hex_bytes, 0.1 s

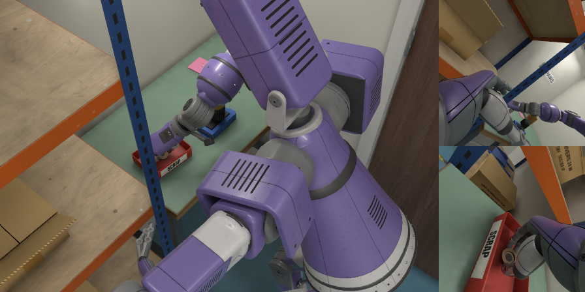R -205 1142 922, -18 91 38, -87 3 -50, 29, tips 15 24 124, 24 67 126, 6 68 125, -10 43 56. L -125 939 517, 47 3 88, 88 8 -47, 96, tips 15 12 123, 21 -106 124, 4 -106 125, -13 -107 122. Base. Camera 1170, -2 77 64, 100 3 0

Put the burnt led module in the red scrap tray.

800800800800800800DAC8017D280980C80F7F880081B809800800800800800800800800800000800800800800800800800800800800800800800800800
